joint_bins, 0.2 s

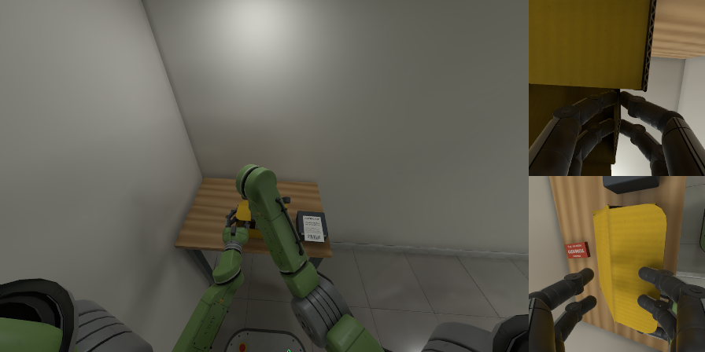R joints -37 -8 70 71 104 147 -29, 497 39 1082, 42 -1 -91, -91 4 -42, 50, tips 18 -33 147, 18 33 147, -18 33 146, -18 -33 146. L joints -21 -31 16 111 -47 -32 -23, 526 135 977, 98 4 -17, -5 100 -5, 0, tips 18 7 147, 18 -6 147, -18 -7 146, -18 7 146. Torso joints 753. Base. Camera 114 6 1604, 72 4 -70, 6 -100 0

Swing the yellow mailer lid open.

128 129 122 130 132 122 129 102 128 128 128 128 128 128 128 128 128 128 128 128 128 128 128 128 128 128 128 1 128 128 128 128 128 128 128 128 128 128 128 128 128 128 128 128
